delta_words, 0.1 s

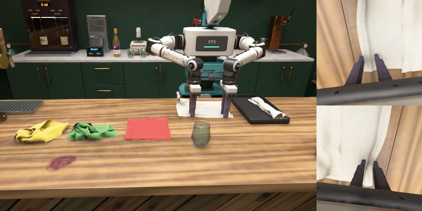R 180 530 1104, 0 100 0, 4 0 -100, 23. L 351 530 1098, 0 100 -1, -4 1 100, 32. Base. Camera 1463, 0 40 91, 100 -1 0

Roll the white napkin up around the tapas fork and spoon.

R left 1 down 5 away 4 close 3 L down 4 away 3 tipaway 0 close 6 B500500500
